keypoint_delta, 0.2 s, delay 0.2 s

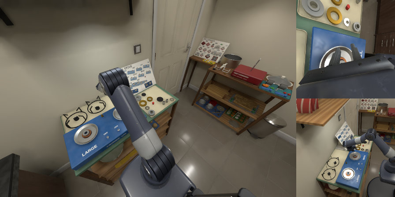R -170 594 539, 63 78 2, 73 -58 -35, 34. Base. Camera 729, 0 71 71, 100 0 0

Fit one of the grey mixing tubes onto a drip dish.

R613507526480503536480523515 B500500500
